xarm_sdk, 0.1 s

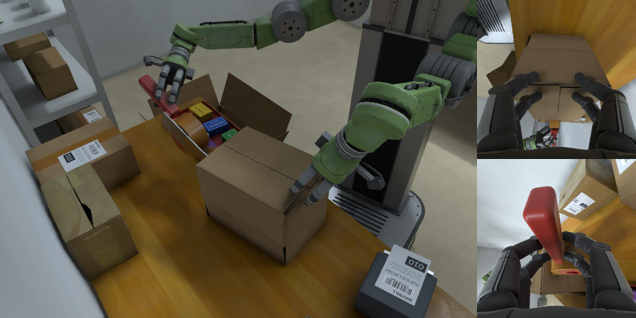R 555 -395 980, 85 47 -22, -1 -42 -91, 15, tips 17 -16 147, 18 15 145, -18 17 145, -18 -14 146. L 571 56 954, 0 -43 -90, 100 -2 1, 55, tips 19 36 147, 18 -35 147, -18 -32 145, -18 35 146. Base. Camera 1056 298 1536, -54 -49 -69, -62 78 -7
right.set_servo_cartesian([555.2, -395.2, 979.7, -103.8, -20.5, -56.3])
right.set_gripper_position(101)
right.move_thumb(17.4, -16.3, 146.8)
right.move_index(18.4, 14.7, 144.7)
right.move_middle(-18.4, 17.2, 144.9)
right.move_ring(-18.4, -14.0, 146.4)
left.set_servo_cartesian([571.5, 56.4, 954.4, 179.6, 25.4, 88.8])
left.set_gripper_position(370)
left.move_thumb(18.8, 35.5, 146.7)
left.move_index(18.4, -35.4, 146.9)
left.move_middle(-18.4, -32.3, 145.3)
left.move_ring(-18.4, 35.4, 145.9)
base.move(0.0, 0.0, 0.0)

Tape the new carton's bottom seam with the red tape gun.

right.set_servo_cartesian([556.2, -392.9, 992.1, -103.2, -19.7, -56.3])
right.set_gripper_position(1)
right.move_thumb(18.7, 13.6, 130.4)
right.move_index(18.4, -22.3, 122.7)
right.move_middle(-18.4, -20.7, 124.5)
right.move_ring(-18.4, 23.2, 123.4)
left.set_servo_cartesian([569.2, 53.4, 938.1, 180.1, 24.0, 89.1])
left.set_gripper_position(368)
left.move_thumb(18.8, 35.1, 146.6)
left.move_index(18.4, -34.5, 146.7)
left.move_middle(-18.4, -35.3, 148.3)
left.move_ring(-18.4, 36.0, 146.8)
base.move(0.0, -0.1, 0.0)
